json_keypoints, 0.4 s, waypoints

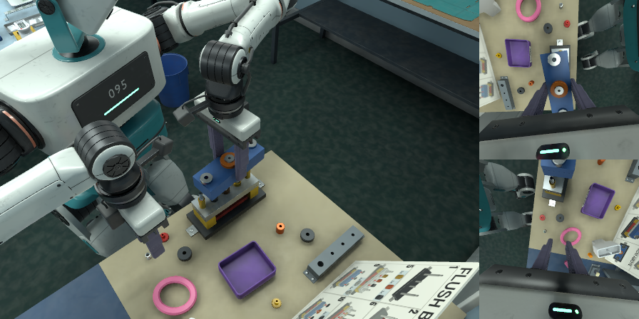R 366 -183 155, 0 0 -100, 97 -23 0, 34. L 392 42 164, 0 0 -100, -98 19 0, 56. Base. Camera 677 -333 745, -37 53 -77, 84 55 -2
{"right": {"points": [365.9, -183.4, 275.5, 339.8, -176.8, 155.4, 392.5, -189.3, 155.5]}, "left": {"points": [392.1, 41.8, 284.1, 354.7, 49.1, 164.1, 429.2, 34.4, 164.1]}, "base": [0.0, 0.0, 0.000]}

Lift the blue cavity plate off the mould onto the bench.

{"right": {"points": [365.7, -183.1, 275.2, 339.6, -176.6, 155.2, 392.3, -189.1, 155.3]}, "left": {"points": [447.5, 93.5, 287.0, 417.7, 82.3, 166.9, 477.7, 105.9, 167.1]}, "base": [-0.1, 0.0, 0.000]}
